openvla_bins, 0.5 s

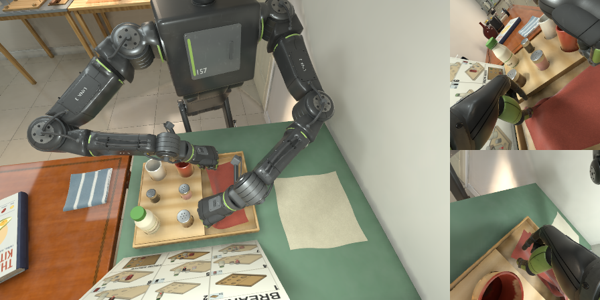R -64 57 759, 2 58 82, 93 -31 19, 10, tips 15 29 124, 15 65 125, 6 44 72, -10 41 64, -22 40 57. L -39 206 656, 3 58 81, 99 -12 5, 10, tips 15 -29 124, 15 -64 126, 7 -44 72, -10 -41 64, -22 -39 59. Base. Camera 1465, -3 -58 -82

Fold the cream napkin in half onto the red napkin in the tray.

165 83 118 128 136 142 27 128 128 128 128 128 128 128 128 129 128 127 129 129 127 130 193 116 98 127 111 103 28 128 128 128 128 128 128 128 128 129 128 128 129 128 128 128 128 128 128
